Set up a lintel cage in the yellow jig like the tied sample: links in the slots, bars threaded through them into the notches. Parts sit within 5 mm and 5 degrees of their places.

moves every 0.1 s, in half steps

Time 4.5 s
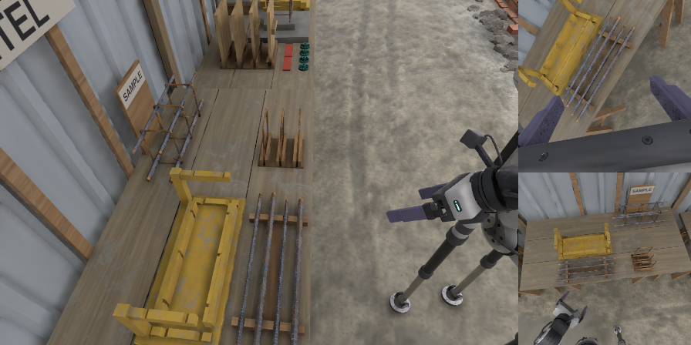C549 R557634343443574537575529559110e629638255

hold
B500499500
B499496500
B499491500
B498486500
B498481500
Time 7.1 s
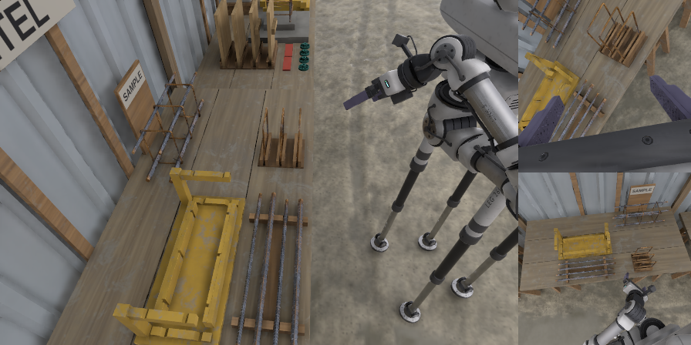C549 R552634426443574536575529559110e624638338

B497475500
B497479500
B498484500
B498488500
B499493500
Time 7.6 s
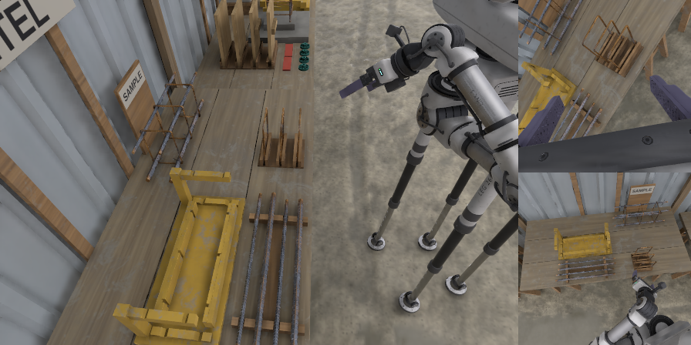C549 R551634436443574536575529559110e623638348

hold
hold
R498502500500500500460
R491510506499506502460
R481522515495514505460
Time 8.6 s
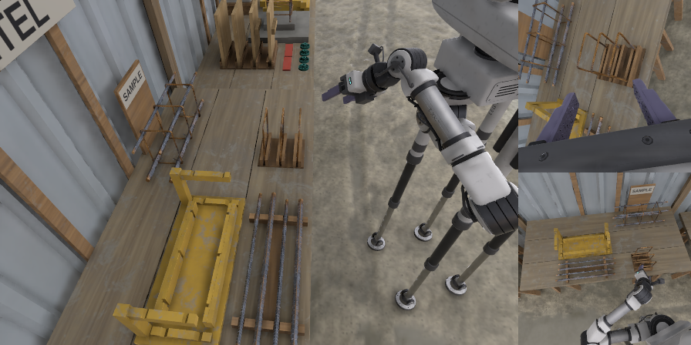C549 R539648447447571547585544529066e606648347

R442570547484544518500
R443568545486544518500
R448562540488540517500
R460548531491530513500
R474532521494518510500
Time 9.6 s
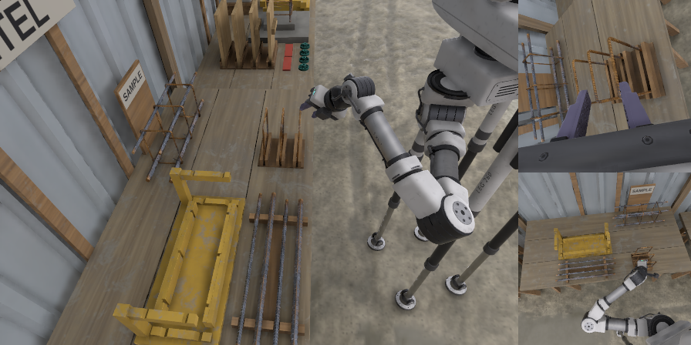C549 R524666459456569558580559490038e587661351

R498514499
R491530498
R486552501
R479568507498500500500
R473568517
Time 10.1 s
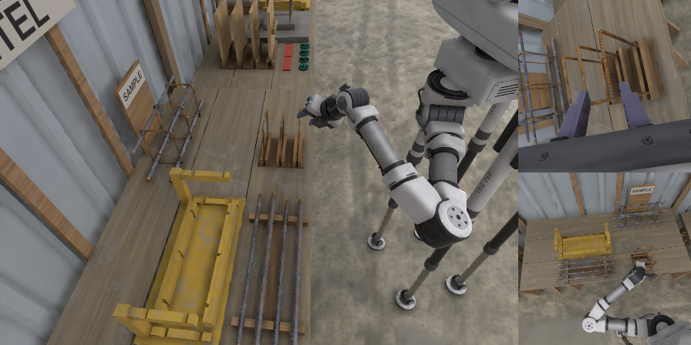C549 R521676459456569557580559489038e587667351

R473556525
R478540526
R486526518500500500500
R494512510
R499502502
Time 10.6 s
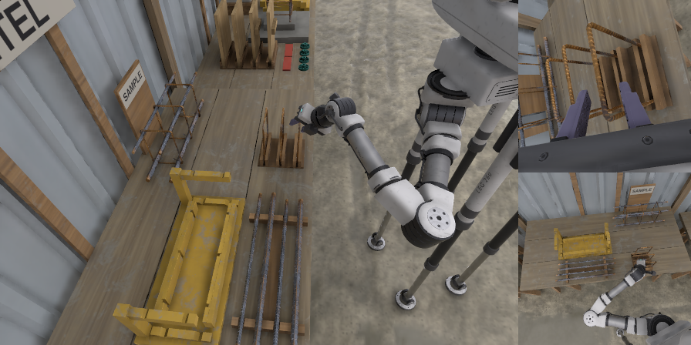C549 R516686465456569557580559489038e581670353

hold
R500500500500500500462
R500500500
hold
hold
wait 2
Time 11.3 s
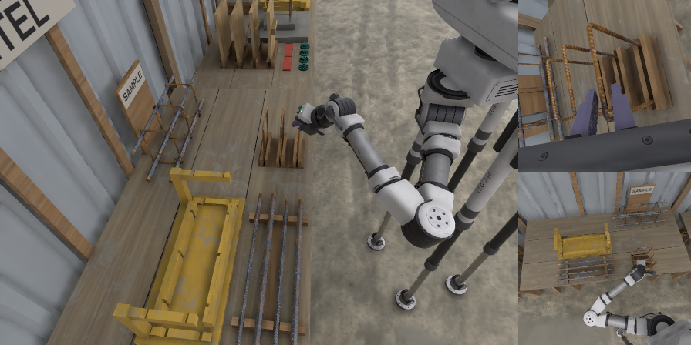C549 R516685465456569557580559489011e581670353

hold
hold
hold
hold
R500482500
R500460500
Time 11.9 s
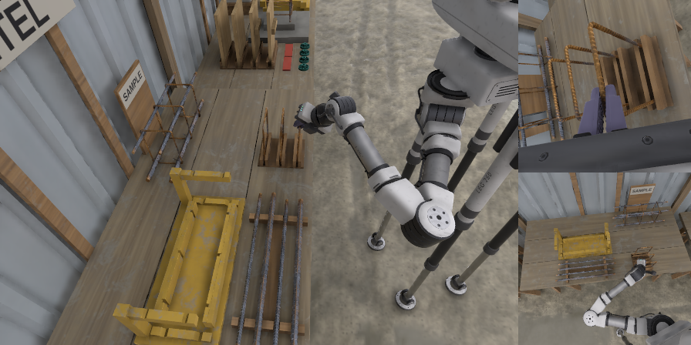C549 R516683465456570557580559489005e581670353

R499432494500498500500
R496418483500496500500
R490428459500488500500
R484452436500482502500
R475474409502472501500
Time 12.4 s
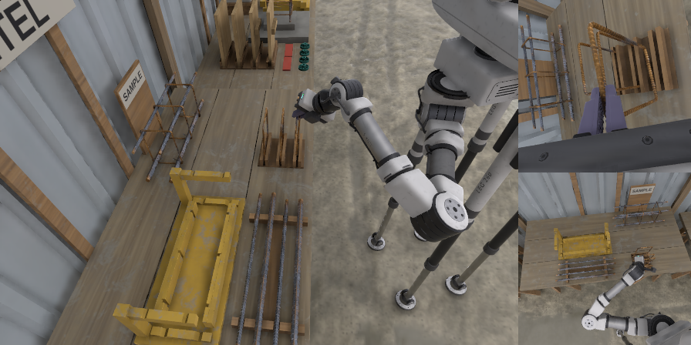C549 R514667455451569552580560497005e583660352

R469490392502466500500
R464500389500462500500
R460500397500460500500
R460500407500460500500
R460500415500460500500
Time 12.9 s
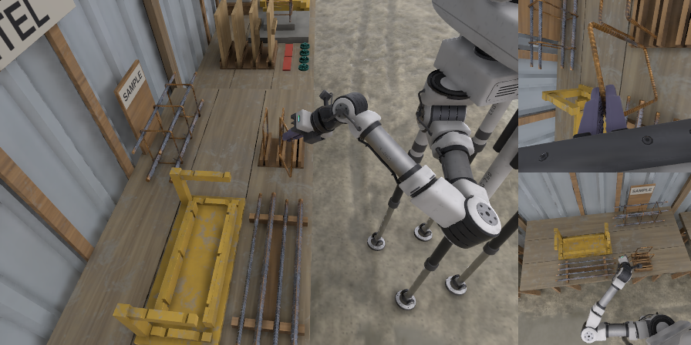C549 R504667428436569533577559525005e598660348

R462500423498458500500
R461498427498458500500
R462498429500460500500
R462500429500460500500
R462500429500460502500
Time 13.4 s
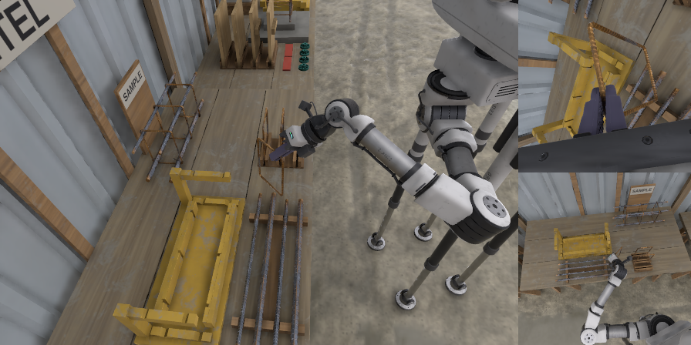C549 R493667409429570507563559550005e600654347

R461498434500460502500
R455498437500460500500
R447500443500458500500
R437500454500458500500
R427500463500460500500
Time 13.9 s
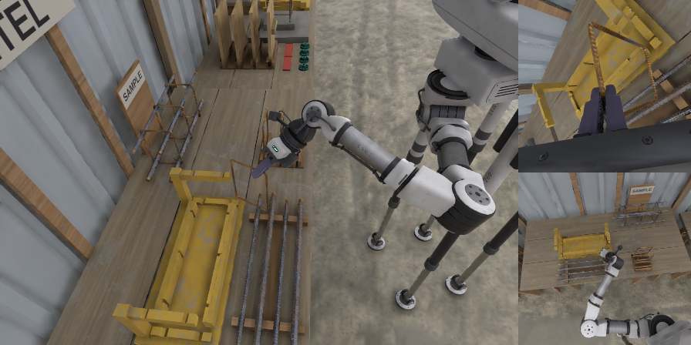C549 R481667396430570484543559568005e591648350

R412498479498460500500
R401500492499462502500
R394500506500464502500
R397502509500466502500
R418500512500474500500
